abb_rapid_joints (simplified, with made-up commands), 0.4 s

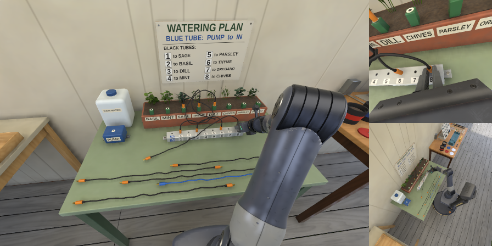R joints 33 39 88 63 36 -93, 595 -214 51, 69 16 -70, 21 -98 -2, 11. Torso joints 375. Base. Head -6 41. Camera 24 145 609, 75 -7 -66, -10 -100 0
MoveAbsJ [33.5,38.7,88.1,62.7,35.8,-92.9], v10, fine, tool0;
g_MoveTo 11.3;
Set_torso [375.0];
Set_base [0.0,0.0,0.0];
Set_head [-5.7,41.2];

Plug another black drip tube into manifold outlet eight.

MoveAbsJ [33.4,38.7,87.9,61.5,35.9,-91.7], v20, fine, tool0;
g_MoveTo 25.3;
